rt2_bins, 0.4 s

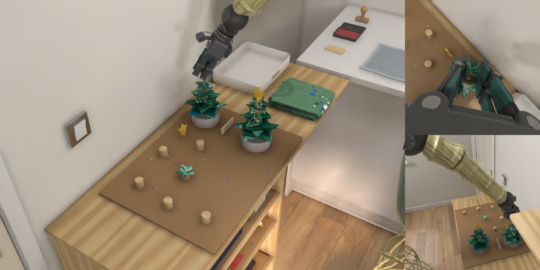R 915 -127 229, 43 25 -87, 51 -86 0, 23. Camera 98 1034 1151, 44 -62 -65, -83 -56 -3

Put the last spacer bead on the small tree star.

0 128 128 110 128 128 128 212
